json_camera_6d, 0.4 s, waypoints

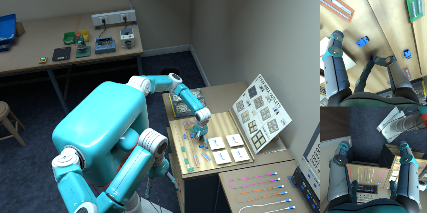R -8 263 967, 6 72 69, 47 -63 62, 126, tips 0 -73 123, 72 0 123, 0 72 123, -72 0 123. L 245 191 1668, 3 67 74, -92 31 -24, 0, tips 0 7 122, 82 0 118, 0 -6 122, -82 0 118. Base. Camera 2170, -7 -72 -69
{"right": {"position": [-0.008, 0.263, 0.967], "rotation": [-0.881, -0.286, 0.377, 0.470, -0.631, 0.617], "gripper": 0.126, "thumb": [0.000, -0.073, 0.123], "index": [0.072, 0.000, 0.123], "middle": [0.000, 0.072, 0.123], "ring": [-0.072, 0.000, 0.123]}, "left": {"position": [0.245, 0.191, 1.668], "rotation": [0.386, 0.676, -0.628, -0.922, 0.307, -0.236], "gripper": 0.000, "thumb": [0.000, 0.007, 0.122], "index": [0.082, 0.000, 0.118], "middle": [0.000, -0.006, 0.122], "ring": [-0.082, 0.000, 0.118]}, "base": [0.000, 0.000, 0.000]}

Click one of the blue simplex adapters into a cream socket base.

{"right": {"position": [-0.008, 0.263, 0.967], "rotation": [-0.881, -0.285, 0.379, 0.470, -0.632, 0.616], "gripper": 0.126, "thumb": [0.000, -0.073, 0.123], "index": [0.072, 0.000, 0.123], "middle": [0.000, 0.072, 0.123], "ring": [-0.072, 0.000, 0.123]}, "left": {"position": [0.242, 0.120, 1.684], "rotation": [0.595, 0.580, -0.556, -0.803, 0.454, -0.385], "gripper": 0.000, "thumb": [0.000, -0.003, 0.116], "index": [0.078, 0.000, 0.120], "middle": [0.000, 0.009, 0.112], "ring": [-0.077, 0.000, 0.121]}, "base": [0.001, 0.000, 0.000]}
